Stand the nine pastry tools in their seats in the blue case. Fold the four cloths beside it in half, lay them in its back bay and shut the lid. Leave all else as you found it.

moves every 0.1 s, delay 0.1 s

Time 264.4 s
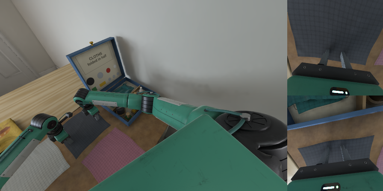C548 R419671345501600499579499439038e511615334 L390670306501600499580499439038e367617217 E469549

L500503500
R501503500500500500500 L500503500501500500500
hold
L500502500500500500500
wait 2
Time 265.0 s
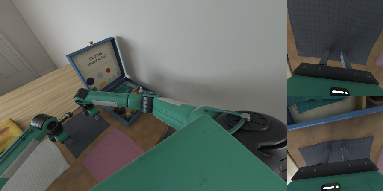C548 R419671345501600500580499439038e511616334 L390671306501600500580499439038e367617216 E469549

R501503499500500500495 L500502500500500500495
L500503500
R502502499499500500496 L501503499500500500495
R502503499
R502503500500500500500
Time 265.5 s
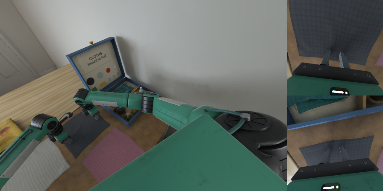C548 R419671345500600500580499439030e511616334 L390671306500600500579500439030e367617216 E469549

L501502499
R502503499500500500495 L501503499500500500495
hold
hold
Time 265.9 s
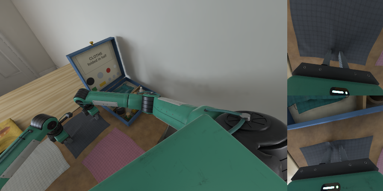C548 R419671345500600500580500439026e512616334 L390671306500600500579500439026e367617216 E469549

R501503500
R501503500499500500495 L501503499499499500496
hold
L501502500500500500500
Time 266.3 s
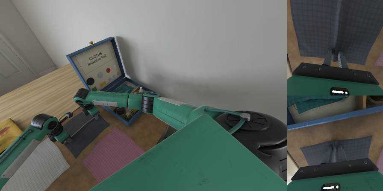C548 R419671345500600499580500439022e511616334 L390671306500600500580500440022e367617216 E469549

hold
R502503499500500500496 L501503499500500500495
hold
hold
hold
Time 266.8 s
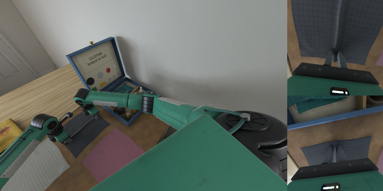C548 R419671345500600500580500440018e512616334 L390671306500600500580500440018e367617216 E469549

hold
hold
R502503500500500500495 L501503499500500500495
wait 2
R501503500
R501503500499500500495 L500503499500500500495
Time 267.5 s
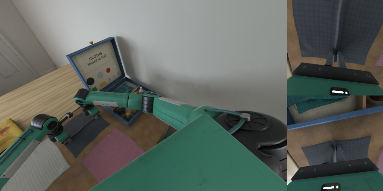C548 R419671345500600500580500440014e512616334 L390671306500600500580500439014e367617216 E469549

hold
hold
hold
R502503500500500500497 L500503499499500500497
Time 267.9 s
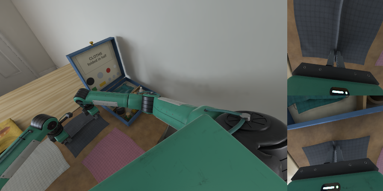C548 R419671345500600499580500440008e511616334 L390671306500600501580500439008e367617216 E469549

hold
R501503500500500500504 L501503499500499500504
hold
R501503500500500500495 L500503499500500500495
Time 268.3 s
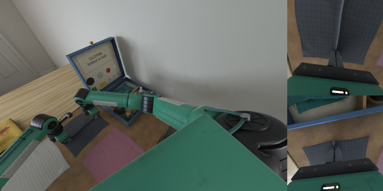C548 R419671345500600500580500440003e512616334 L390671306500600500580500440003e367617216 E469549

hold
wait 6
R501501500 L501500499
R501498500 L501498499
R501494500 L500494499
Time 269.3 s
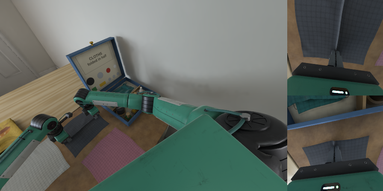C548 R419670345500600500580499440002e512615334 L390670306501600500580500440002e367617216 E469549

R502490499 L501489499
R502486499 L502485499
R502483500 L501484499
R502481500 L501482500
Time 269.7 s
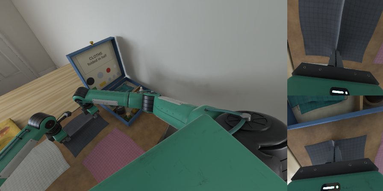C548 R420667345500600500580500440002e512614335 L391667305501600500580500440002e367616216 E469549

R502480500 L501480500
R501478500 L501478499
R501477500 L501477499
R501477500 L501476499
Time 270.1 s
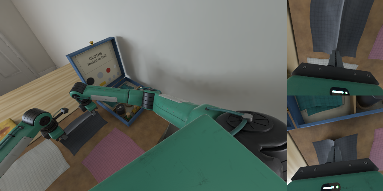C548 R420658345500600499580500440002e512611337 L391658305501600500580500440002e365614217 E469549

R502477500e496494502 L501476499
R502477499 L501477499
R502477499 L501477499e493486507
R501477500e496485508 L501477500e489479507
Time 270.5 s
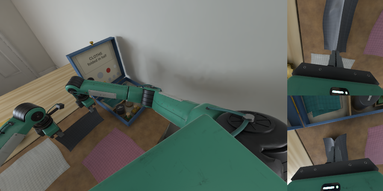C548 R420648344500600499580500440002e511608339 L391648305501600500580500440002e363611218 E469549

R501477500e498479511 L501477500e488476506
R502478500e499477512 L501478499e490478505
R502479499e499477512 L501479499e493483505
R502480500e499477511 L501480499e493483506
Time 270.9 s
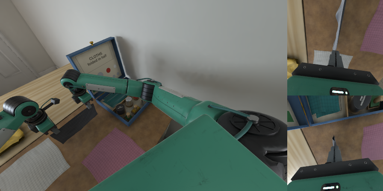C548 R420638345500600500580500440002e511598344 L391637305501600500580500440002e358599220 E469549

R502481500e498478509 L501481499e493481505
R502484500e498484506 L501484499e495486504
R502487500 L501487499e498492504
R502491499 L501491499e499494504
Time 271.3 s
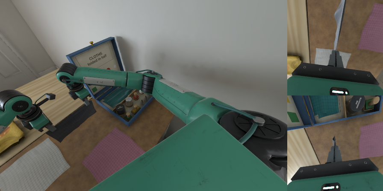C548 R420631345500600499580500440002e511592347 L390631305501600500580500440002e355594221 E469549

R501494500e498491502 L501493499e498492503
R501497500
hold
hold
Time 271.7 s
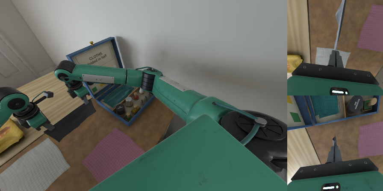C548 R420628344500600499580500440002e511589348 L390628305501600500580500440002e355591221 E469549

L501499500
R502499500
hold
hold
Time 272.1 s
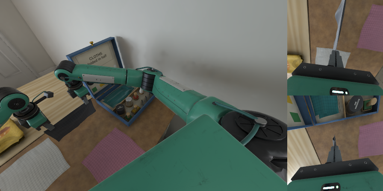C548 R420628344500600499580500440002e511589348 L390628305501600500580499440002e355591221 E469549

hold
hold
hold
hold
Re496509495
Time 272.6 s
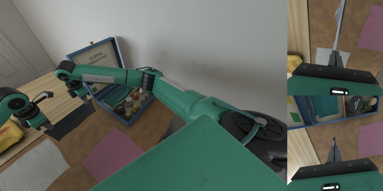C548 R420628344500600499580500440002e511589348 L390628305501600500580500440002e355591221 E469549

Re494517491
Re493520488
Re493517489
hold
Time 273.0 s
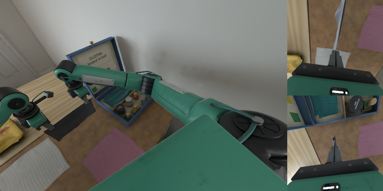C548 R420628344500600499580499440002e510597344 L390628305501600500580500440002e355591221 E469549

hold
hold
R502499501 L502499500
R504499504 L504499503
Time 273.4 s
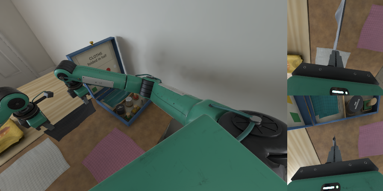C548 R420628345500600499580500440002e510597344 L391628305501600500580500440002e355591222 E469549

R508499508e506494506 L507499508
R512498514501500500500e511488511 L511499514500500501500
R515498519e515484514 L514499518
R517499522e519483515 L517499522500500501500
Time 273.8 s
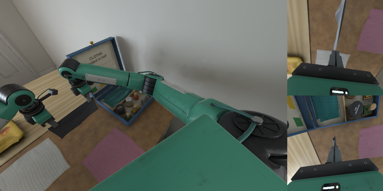C548 R424628350500600500580500440002e515593348 L395628311500600500580500440002e357592229 E469549

R519498524501500501500 L519499525501500501500
R520498525 L520499526501500502500e509490530
R520498526 L520499526e509486530
R519498526501500501500 L519498526501500501500e512492529
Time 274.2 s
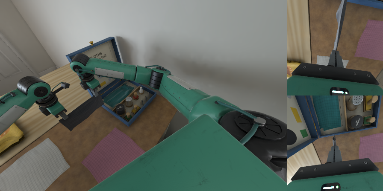C548 R431628360499600501580501440002e521590352 L401628321498600501580502440002e360591238 E469549

R519499525 L519499526
R519499525 L519498526
R519498526501500501500 L520499526501500501500
R518499526 L519499526
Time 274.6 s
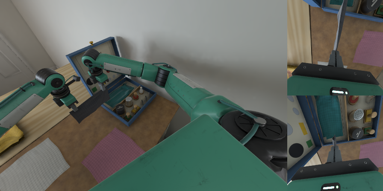C548 R440627373498600502580503440002e531588355 L411628335498600501580503440002e368588253 E469549

R517499526501500501500 L517499527502500502500
R516499527502500502500 L516499527502500502500
R515499527502500503500 L516499527502500502500
R515500528502500503500 L515499528503500503500
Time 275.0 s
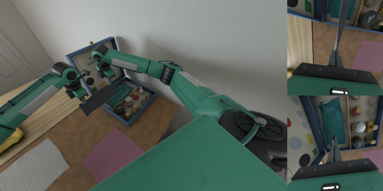C548 R446628384496600504580506440002e536587357 L417628345495600503580505440002e375587262 E469549

R515500528502500502500 L514499528503500503500
R515500528502500502500 L514500528502500503500
R514499528502500503500 L515500528502500502500
R514499528502501503500 L515499528503500502500
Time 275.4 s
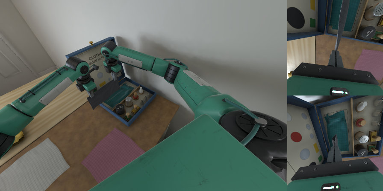C548 R453628398491599507579511440002e543585358 L424629360491599506579511440002e387585274 E469549

R514499527502500503500 L514499527503500503500
R514499528503500503500e503500501 L514499527503500503500
R514499528503500502500e501500500 L514500527502500503500
R511501526502500502500 L511501526502500503500
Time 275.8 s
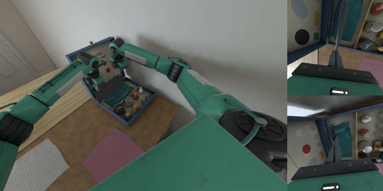C548 R459628411487599510579516440002e546585358 L430629373487599509579516441002e399581283 E469549

R507503524502500503500 L506503524503500503500
R500506519503500503500 L500507520503500503500
R495509515503500503500 L496509515503500503500
R492510510502500502500 L492509511503500502500
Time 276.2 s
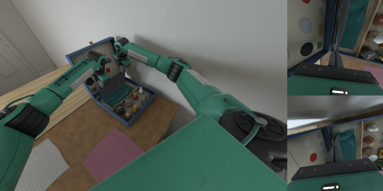C548 R460632421483598513578521441002e544585358 L431632382482598512578522441002e409580288 E469549

R491509507502500502500 L491509507502500502500
R492506504 L492507503
R495504501501500501500 L496504501
L498501500501500500500
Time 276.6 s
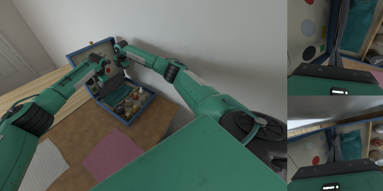C548 R457635424481597514578524441002e541586358 L428636385481597514578524442002e411581288 E469549

R500499499
hold
hold
hold
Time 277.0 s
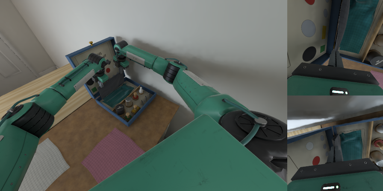C548 R457635424481597514577524441002e541586358 L428636385481597514578524442002e410581288 E469549

hold
R499498497 L499499497
L499499496
R499499497
